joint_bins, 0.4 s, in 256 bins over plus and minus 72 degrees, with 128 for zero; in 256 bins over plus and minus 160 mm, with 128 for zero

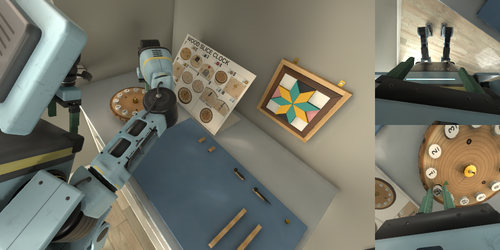R joints 140 12 -94 55 -79 95 1, 663 -101 74, 0 0 -100, -68 73 0, 23. L joints 141 6 -69 107 -48 100 -82, 284 -26 176, -38 1 -93, -22 -97 8, 110. Torso joints 226. Base. Camera 62 -487 624, 66 20 -73, 41 -91 12

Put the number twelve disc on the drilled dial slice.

127 128 128 129 127 127 128 0 128 128 128 128 128 128 128 255 128 128 128 128
